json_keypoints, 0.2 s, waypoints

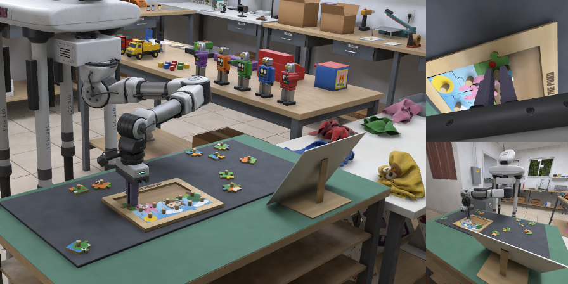R 649 -242 37, 0 0 -100, -96 26 0, 10. Base. Camera 1732 -1289 750, -57 75 -33, 78 62 5
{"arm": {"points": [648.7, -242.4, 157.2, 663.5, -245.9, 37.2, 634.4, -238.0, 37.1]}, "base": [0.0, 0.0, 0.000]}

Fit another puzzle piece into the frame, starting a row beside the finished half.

{"arm": {"points": [648.8, -242.4, 155.3, 668.7, -247.2, 35.3, 628.9, -236.9, 35.3]}, "base": [-0.7, -0.1, 0.000]}
